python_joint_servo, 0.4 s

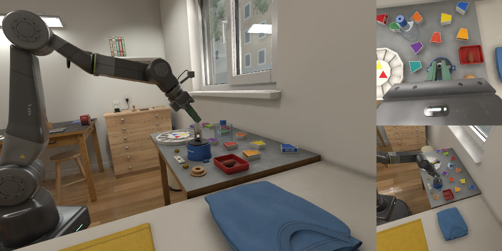R joints -31 23 80 -5 42 8, 607 239 156, 52 25 -82, 43 -90 0, 11. Torso joints 245. Camera 652 -452 280, -11 97 -21, 99 10 -8
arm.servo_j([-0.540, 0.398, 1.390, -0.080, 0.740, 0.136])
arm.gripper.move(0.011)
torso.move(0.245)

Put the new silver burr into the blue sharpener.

arm.servo_j([-0.539, 0.406, 1.407, -0.081, 0.717, 0.136])
arm.gripper.move(0.000)
